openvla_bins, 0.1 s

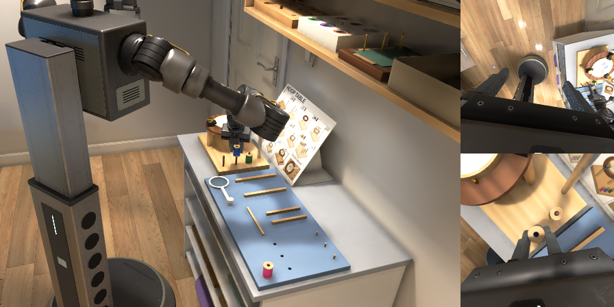R 26 -18 1689, 3 64 77, 98 13 -15, 29. L -431 -508 1699, -5 86 50, 99 11 -9, 110. Base. Camera 930, 5 -86 -50

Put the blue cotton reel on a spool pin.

128 135 132 128 128 128 0 128 128 128 128 128 128 255 128 128 128
